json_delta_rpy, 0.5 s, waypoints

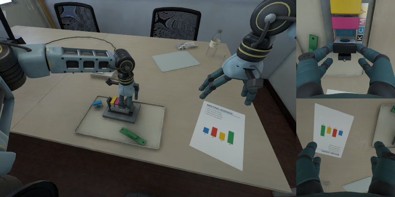R 451 -165 261, 0 0 -100, 0 100 0, 112, tips 19 -66 131, 19 66 131, -19 66 131, -19 -66 131. L 492 177 92, 0 0 -100, 100 -3 0, 37, tips 18 25 131, 19 -28 131, -19 -37 131, -19 37 131. Base. Camera 131 16 554, 65 13 -75, 20 -98 0

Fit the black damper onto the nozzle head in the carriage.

{"right": {"position": {"x": -0.2, "y": 0.6, "z": 0.2}, "rotation": {"roll": 0.0, "pitch": -0.1, "yaw": 0.0}}, "left": {"position": {"x": -0.6, "y": -0.7, "z": -14.3}, "rotation": {"roll": 0.0, "pitch": -0.1, "yaw": -0.5}, "grip": 0.20, "thumb": {"thumb_x": 0.2, "thumb_y": -32.0, "thumb_z": -14.0}, "index": {"index_x": 0.0, "index_y": 50.4, "index_z": -30.5}, "middle": {"middle_x": 0.0, "middle_y": -0.1, "middle_z": -0.1}, "ring": {"ring_x": 0.0, "ring_y": 0.3, "ring_z": 0.0}}}
